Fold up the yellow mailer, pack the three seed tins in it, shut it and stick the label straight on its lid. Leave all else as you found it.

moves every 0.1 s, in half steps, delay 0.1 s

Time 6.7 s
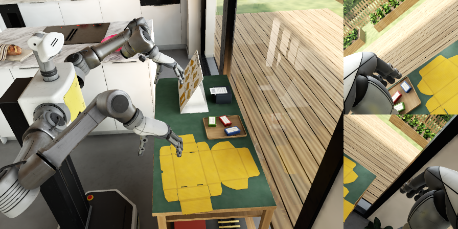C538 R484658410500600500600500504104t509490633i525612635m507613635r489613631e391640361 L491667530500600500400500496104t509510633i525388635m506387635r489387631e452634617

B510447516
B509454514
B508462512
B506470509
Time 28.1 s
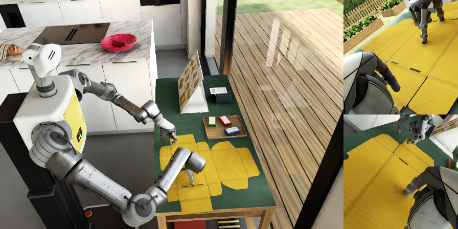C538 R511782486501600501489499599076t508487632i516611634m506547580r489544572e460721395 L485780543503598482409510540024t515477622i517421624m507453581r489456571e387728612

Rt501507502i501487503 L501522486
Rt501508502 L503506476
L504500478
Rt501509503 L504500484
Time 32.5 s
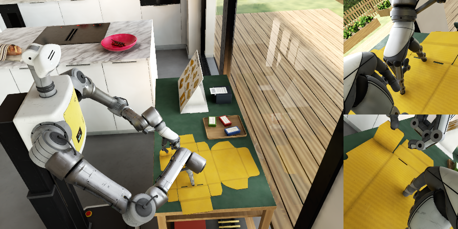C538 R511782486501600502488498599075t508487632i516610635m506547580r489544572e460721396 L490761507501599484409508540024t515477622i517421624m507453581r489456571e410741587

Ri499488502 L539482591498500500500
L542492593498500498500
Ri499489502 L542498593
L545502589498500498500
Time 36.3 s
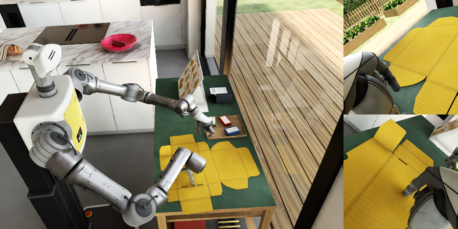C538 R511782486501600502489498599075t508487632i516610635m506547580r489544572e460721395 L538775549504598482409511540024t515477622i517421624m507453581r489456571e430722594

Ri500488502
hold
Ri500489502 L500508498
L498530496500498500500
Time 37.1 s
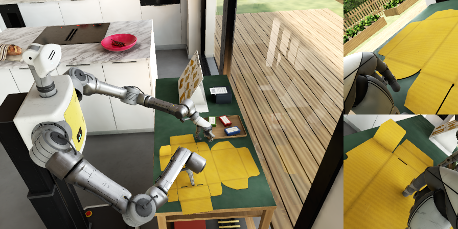C538 R511782486501600502489498599075t508487632i517609635m506547580r489544572e460721395 L538783548504598482409511540024t515477622i517421624m507453581r489456571e430725591

L502504478
L502502480t500501500
L500502482
L500500484
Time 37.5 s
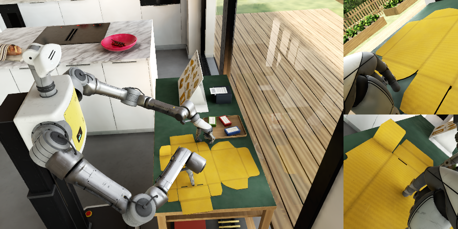C538 R511782486500600502489498599075t508486631i517609635m506547580r489544572e460721395 L538784546504598483409511540026t515479622i517421624m507453581r489456571e430726589

Rt501508502 L498496484
Ri499489502 L497490486t501497501
L499484488t501495500
L501480486t501493500
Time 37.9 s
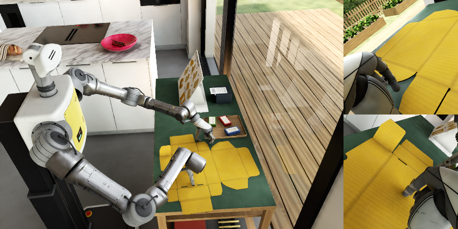C538 R511782486500600502489498599075t508486631i517609635m506547580r489544572e460721395 L538783545504598483409510540029t514483623i517421624m507453581r489456571e430726589

L502476484t502492499
L502472480t502490499
L502470478t502489498
L501472474t502488498
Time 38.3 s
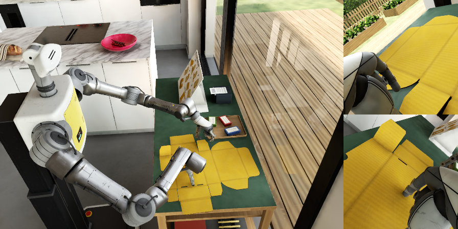C538 R511782486500600502489498599075t508487632i516609635m506547580r489544572e460721395 L538778544504598483409511540029t514483623i517421624m507453581r489456571e431725590

L503476470t502488498
L503480468t502488499
L502486482496498498500t502488499
L496498516491498489500
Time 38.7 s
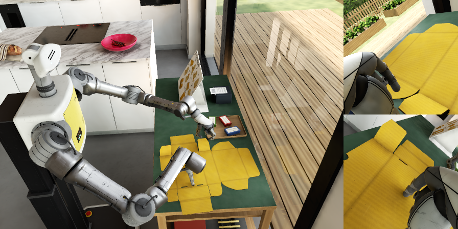C538 R511782486501600502489498599075t508487632i515609635m506547580r489544572e460721395 L538771540504598483409511540026t515479622i517421624m507453581r489456571e432723590

Ri501488503 L493522544488498483500t502490499
L493558546486498480500t500500501
L495574528488500483500t499506501
L500548504t499508501
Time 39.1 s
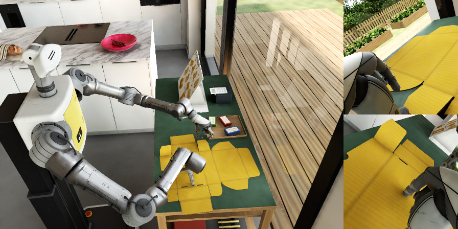C538 R511782486501600502489499599075t508487632i516610635m506547580r489544572e460721395 L538776546513596476410522539016t517469621i517421624m507453581r489456571e425727593

Ri501489502 L502514484498498496500
L503500470498498498500
L503492468
L505480472504500504500
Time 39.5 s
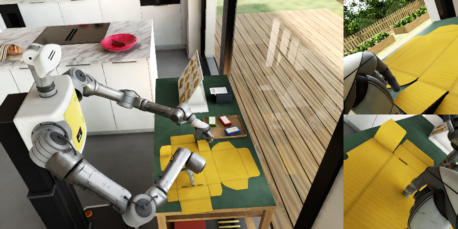C538 R511782486501600502489498599075t508487632i516610635m506547580r489544572e460721395 L538782543518594472412528537023t515477622i517421624m507453581r489456571e423731590

Ri501488503 L505468474509500511500
L508456465512500517500
L509454451514500522500
L511462435516500524500e566464465
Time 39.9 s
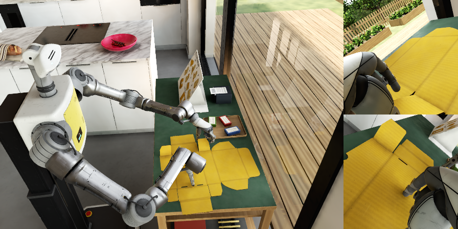C538 R511782486501600502489498599075t508487632i516610635m506547580r489544572e460721395 L539775537510597478409518539024t515478622i517421624m507453581r489456571e428729588

L512478423516500522500
L512498421510500515500
L510518425505500509500
L507532436500502500500
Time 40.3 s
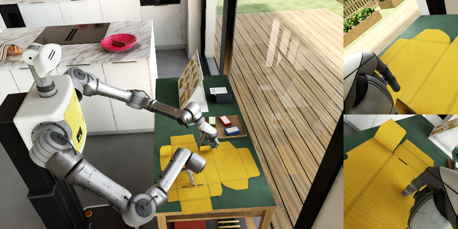C538 R511782486501600502489498599075t508487632i516610635m506547580r489544572e460721395 L540772523497599487408503539024t515478622i517421624m507453581r489456571e440724578

L503538452497500494500
L501540468495500491500
L502534482t500499500
L501524492498500496500
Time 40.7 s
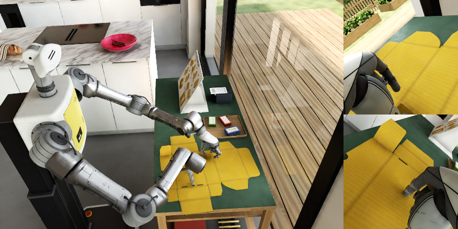C538 R511782486501600502489498599075t508487632i516610635m506547580r489544572e460721395 L542780512499599485408505540024t515478622i517421624m507453581r489456571e441728570

L501498494
L501450490
L500412496
L495400512
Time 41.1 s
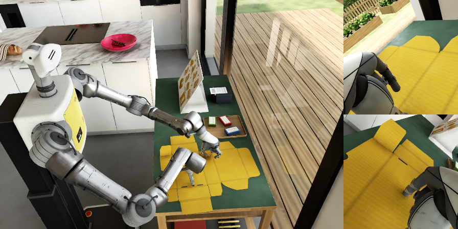C538 R511782486501600502489498599075t508487632i516610635m506547580r489544572e460721395 L542774510501599485408507540024t515477622i517421624m507453581r489456571e441728569

L486414539498500500500
L475444570t500501500
L464474591498500500500
L459490600498500498500
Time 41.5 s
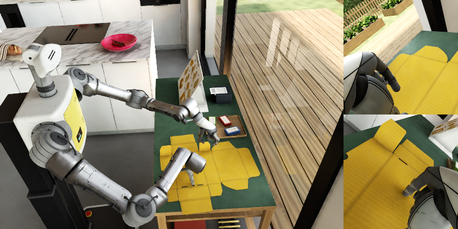C538 R511782486501600502489498599075t508487632i516610635m506547580r489544572e460721395 L539760518502599484408508539024t515477622i517421624m507453581r489456571e439724579

L455498602
L453504600498502500500e441486578
L452512595
L445528587
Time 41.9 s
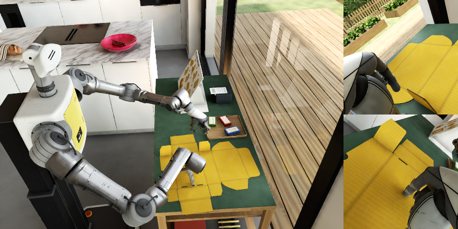C538 R511782486501600502489498599075t508487632i516610635m506547580r489544572e460721395 L528759541504598483409511540024t515478622i517421624m507453581r489456571e427723596

L438540576
Ri501488503 L433550567
L433554561
L436554556500500500500
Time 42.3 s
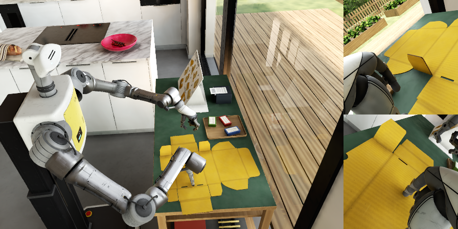C538 R511782486501600502489498599075t508487632i516610635m506547580r489544572e460721395 L516766555504598483409511540024t515478622i517421624m507453581r489456571e411723608

L449544545
L473524523
L493506505
Ri502489502
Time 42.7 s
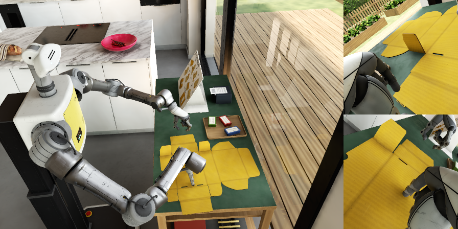C538 R511782486501600502489498599075t508487632i516609635m506547580r489544572e460721395 L506775565504598482409511540024t515478622i517421624m507453581r489456571e399723612

hold
hold
L500500500
Ri501488503
L502498500
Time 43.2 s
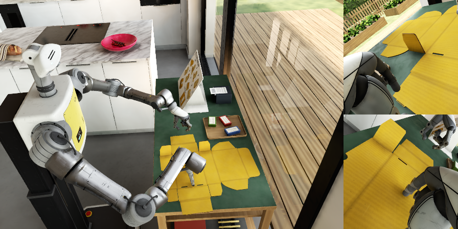C538 R511782486501600502490498599075t508487632i517610635m506547580r489544572e460721395 L506775565504598483409511540024t515478622i517421624m507453581r489456571e399723613

L502498500
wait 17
Ri500488503
L502512498
L505532494
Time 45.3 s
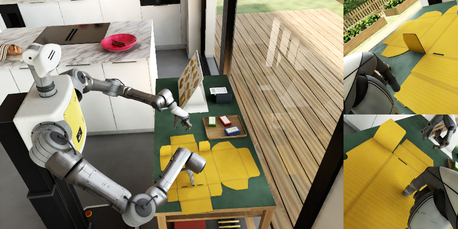C538 R511782486501600502490498599075t508487632i517610635m506547580r489544572e460721395 L506774565504598483409511540024t515478622i517421624m507453581r489456571e399723613

Ri501489502 L507546493500502500500
L505544494
Ri501490502 L503530490
L502514480
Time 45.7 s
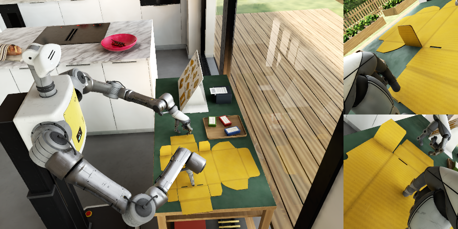C538 R511782486501600502489498599075t508487632i516610635m506547580r489544572e460721395 L507782564504598482409511540024t515478622i517421624m507453581r489456571e400726610

Ri501488503 L503502476
L502500478
L500500480t500498500
L500500484
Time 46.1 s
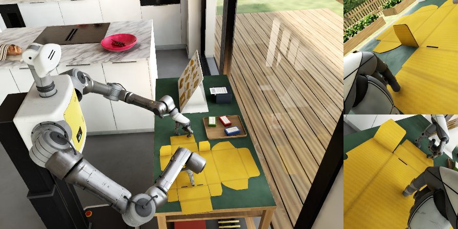C538 R511782486501600502489498599075t508487632i516610635m506547580r489544572e460721395 L507784561504598483409511541027t515480622i517421624m507453581r489456571e400728608

L499496486t501493500
L499490488t501492500
L499484486t502490499
L499480486t502489499
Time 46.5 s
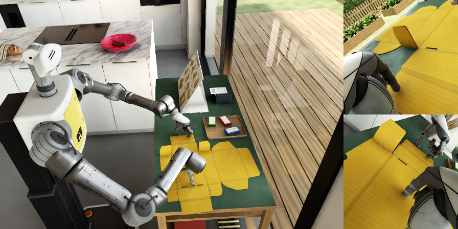C538 R511782486500600502489498599075t508487632i517609635m506547580r489544572e460721395 L507783561504599483409510541030t514483623i517421624m507453581r489456571e401728608

L500474482t502488498
L500470478t502487498
L501468472t503486498
L503470468t503485497
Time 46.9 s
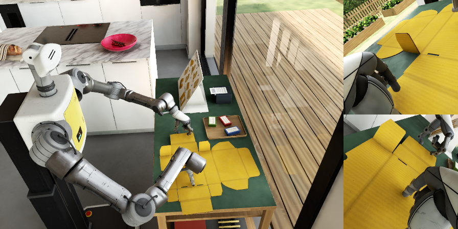C538 R511782486501600502489498599075t508487632i517609635m506547580r489544572e460721395 L507778560504599483410510541030t514483623i517421624m507453581r489456571e401726609

L504474462t503484497
L504478458t503483497
L502486478494498495500t503483498
L498498522491498489500t503484499
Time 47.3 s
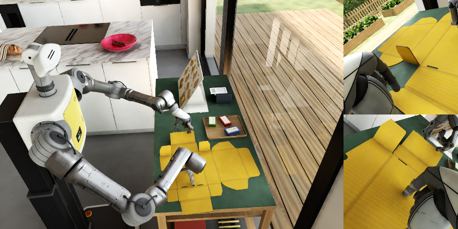C538 R511782486501600502489498599075t508487632i516609635m506547580r489544572e460721395 L507770555503599483409510541027t515480621i517421624m507453581r489456571e403726609

L493514552488498485500t501496501
L493532546490498485500t499508502
L495552528491498487500t498511502
L498558518493500489500
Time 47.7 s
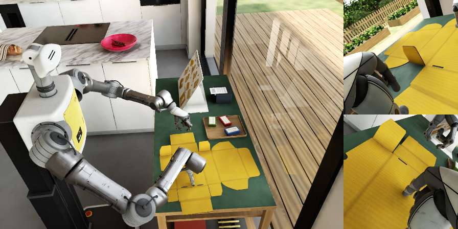C538 R512782486501600502489498599075t508487632i517609635m506547580r489544572e460721395 L507771560511597477410520540014t517467621i517421624m507453581r489456571e396726611

L499548510495500493500
Ri500488502 L500524496
L502506480500500498500t500501500
L503498468498500498500
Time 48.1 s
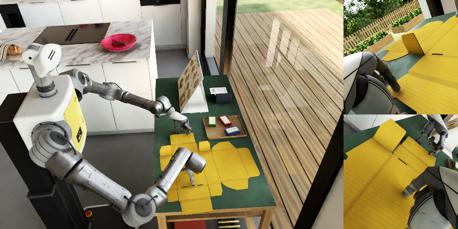C538 R512782486501600502489498599075t508487632i517609635m506547580r489544572e460721395 L507782563517595473412527539023t515477622i517421624m507453581r489456571e393728610

L504482466498500496500
L503456468498500496500
L503442468
L505444468500498502500
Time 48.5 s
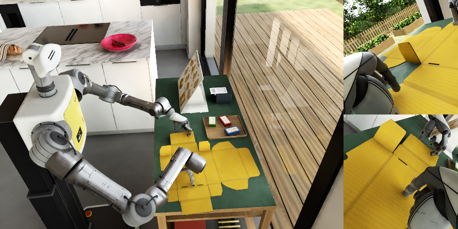C538 R511782486501600502489498599075t508487632i516609635m506547580r489544572e460721395 L507778557520594472413530538025t515478622i517421624m507453581r489456571e393731608

L506450466502498504500t500499500
L506452466504500504500
L507450456505502507500
L509444435509500513500t500498500
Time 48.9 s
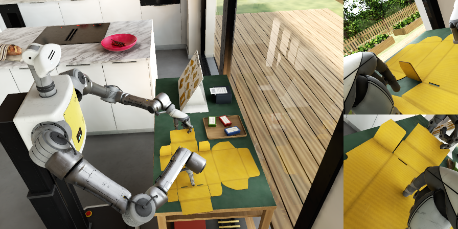C538 R511782486501600502489498599075t508487632i516609635m506547580r489544572e460721395 L508766550518595473412528538025t515478622i517421624m507453581r489456571e396731606

L511444417512500519500
L514456405512500519500
L514472403510500515500t500498499
L512486409
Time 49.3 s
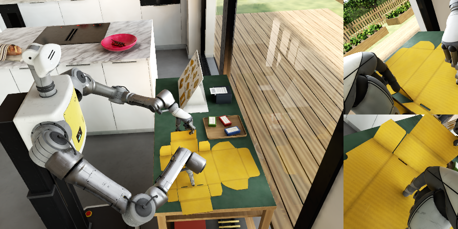C538 R511782486501600502489498599075t508487632i516609635m506547580r489544572e460721395 L510756534507598480409515540024t515478623i517421624m507453581r489456571e411730600

L508496420
L507506436
Ri501488503 L499490454
L487450472
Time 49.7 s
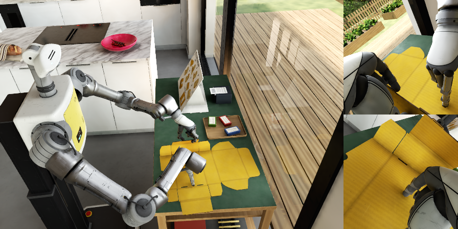C538 R511782486501600502489498599075t508487632i516609635m506547580r489544572e460721395 L512754517504598482409510540023t515477622i517421624m507453581r489456571e421733589

L465426492
L437436509t500500501
L434460517t500501501
L461484512
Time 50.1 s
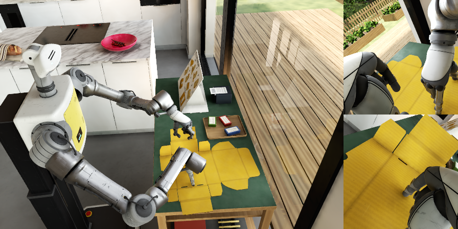C538 R512782486501600502489498599075t508487632i517609635m506547580r489544572e460721395 L504742514505598482409511540023t515476622i517421624m507453581r489456571e422731591

Lt500501500
hold
hold
L500500500
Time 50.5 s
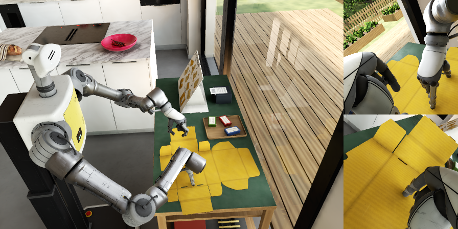C538 R512782486501600502489498599075t508487632i516609635m506547580r489544572e460721395 L499740516504598482409511540024t515477622i517421624m507453581r489456571e419731593

hold
hold
L500500502
hold
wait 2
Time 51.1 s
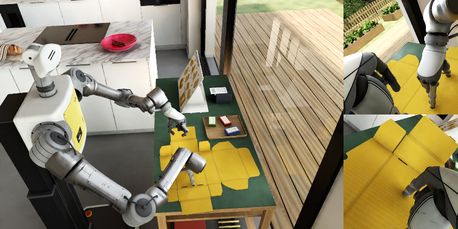C538 R512782486501600502489498599075t508487632i516609635m506547580r489544572e460721395 L499740516504598482409511540024t515477622i517421624m507453581r489456571e419731593

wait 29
Ri500488502
hold
hold
hold
hold
hold
hold
hold
Ri501488503
hold
hold
R496504496t501510503i500489502 L507504495502514500500t500502500i500498500
R495482493496502502500t502513503i500490501 L509508491504528498500t499506502i499494502
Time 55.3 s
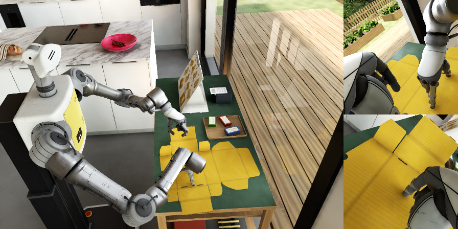C538 R511782486501600502489498599075t508487632i516609635m506547580r489544572e460721395 L499740516504598482409511540024t515477622i517421624m507453581r489456571e419731593

R492470483498510502500t502514501i500489500 L509508489506532499500t498509505i499491505
R485466468502520500500t502510500i500493499 L505508488506532499500t498510508i500490508
R482470462504526502500t501508499i500492496 L503504486504532496500t497511509i500493509
R484474460504526502500t502508496i500491493 L505506486504532496500t497512506i500492506
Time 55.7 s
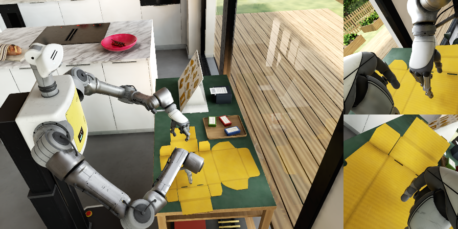C538 R510776481500600502499498600051t511504634i516595635m506547580r489544572e458721389 L502743514501599486422509562041t513488630i516409631m507453581r489456571e424726596

R486478462504524502500t502509492i500491490 L509508489504532498500t498509502i500490502
R488482465504524502500t502509490i500491492 L511512489504532498500t498508500i500489500
R488484465504526502500t502509492i500496495 L509510489504532498500t499508500i500489500
R486488464504526502500t501503496i500496498 L507508489506530499500t498510499i500490499
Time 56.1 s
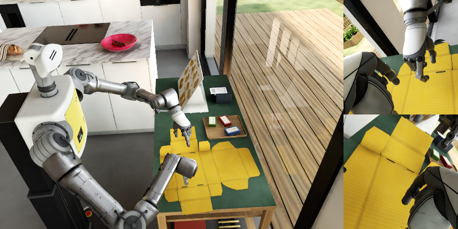C538 R507772473498600505518496598032t514517625i516582624m506547580r489544572e452722379 L504745511499599490439508579060t510501634i516396635m507453581r489456571e429721597

R483490466504524502500t500501499 L505508488506530499500t499508499
R483494466504524502500i500498500 L507508489504532496500
R485500468504526502500t500502500 L507508489504532496500t500501500
R483504468504526502500t501504500 L507508489506532499500
